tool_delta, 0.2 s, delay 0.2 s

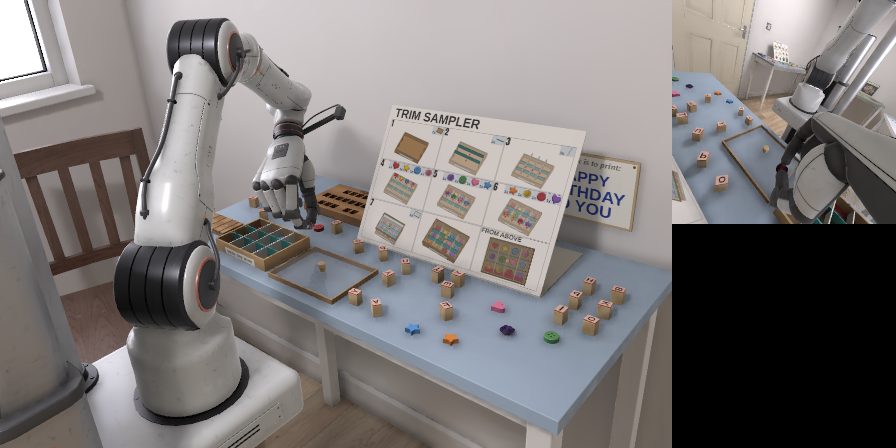R -104 554 1147, 19 96 -21, -31 -14 -94, 4, tips 25 47 155, 26 81 157, 9 64 89, -15 61 80, -31 60 72. Base. Camera 623, -4 43 90, 100 8 0

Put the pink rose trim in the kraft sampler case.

R450471511495501511496t500505498i500496498m500500500r500501500l501500500 B500500500
